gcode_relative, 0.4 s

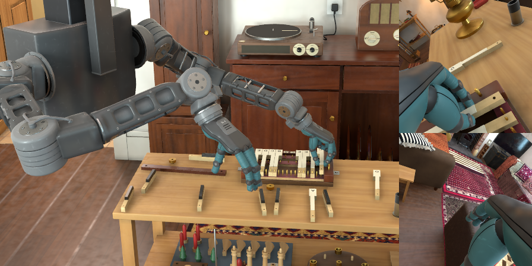R 588 -61 345, 0 0 -100, 100 0 0, 96, tips 15 -12 123, 21 106 124, 4 106 125, -13 107 122. L 408 637 58, 4 -2 -100, -84 -55 -3, 8, tips 14 -35 125, 23 -58 126, 6 -59 125, -10 -43 55. Base. Camera 1409 -1121 1019, -60 69 -39, 76 64 -4

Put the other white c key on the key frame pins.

T2 G91 G1 X0.0 Y0.0 Z0.0 A-0.1 B-0.1 C-0.1 S15.0
T2 M100 (thumb) -3.3 18.7 4.2
T2 M100 (index) 1.5 -12.6 2.7
T2 M100 (middle) 0.3 -10.6 2.5
